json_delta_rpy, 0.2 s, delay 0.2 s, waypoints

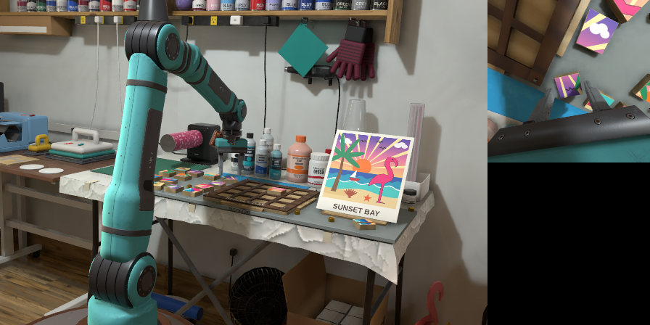R 611 315 57, 0 0 -100, -92 39 0, 58. Camera -438 -1140 440, 60 78 -19, 80 -60 5

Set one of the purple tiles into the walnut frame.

{"arm": {"position": {"x": 0.4, "y": 0.9, "z": -19.1}}}
